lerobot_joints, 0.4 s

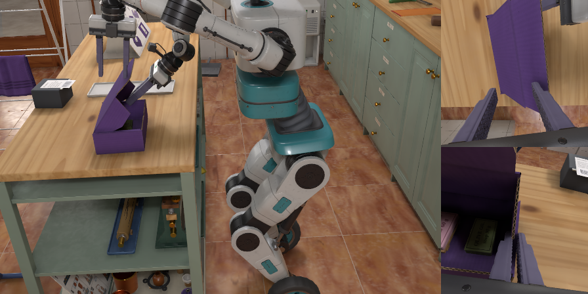R joints 122 6 -132 122 -133 66 133, 508 -44 78, 77 2 -64, 2 -100 0, 8. L joints 124 24 -106 82 -66 89 -35, 520 120 242, 15 0 -99, -99 -2 -15, 60. Torso joints 283. Base. Camera 254 1517 762, -3 -87 -50, -100 6 -4
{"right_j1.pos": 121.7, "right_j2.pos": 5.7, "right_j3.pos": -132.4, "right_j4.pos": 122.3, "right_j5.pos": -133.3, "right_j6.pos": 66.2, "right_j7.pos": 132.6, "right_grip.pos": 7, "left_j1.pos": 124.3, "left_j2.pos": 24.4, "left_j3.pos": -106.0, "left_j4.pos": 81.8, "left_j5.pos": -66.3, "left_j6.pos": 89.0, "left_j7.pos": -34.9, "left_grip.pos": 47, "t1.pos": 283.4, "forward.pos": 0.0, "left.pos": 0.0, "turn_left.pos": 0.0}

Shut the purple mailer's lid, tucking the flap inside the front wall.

{"right_j1.pos": 121.7, "right_j2.pos": 5.6, "right_j3.pos": -132.3, "right_j4.pos": 122.0, "right_j5.pos": -132.8, "right_j6.pos": 66.2, "right_j7.pos": 132.4, "right_grip.pos": 0, "left_j1.pos": 123.4, "left_j2.pos": 27.5, "left_j3.pos": -107.2, "left_j4.pos": 91.6, "left_j5.pos": -69.2, "left_j6.pos": 84.5, "left_j7.pos": -29.0, "left_grip.pos": 47, "t1.pos": 283.2, "forward.pos": -0.1, "left.pos": 0.0, "turn_left.pos": 0.0}
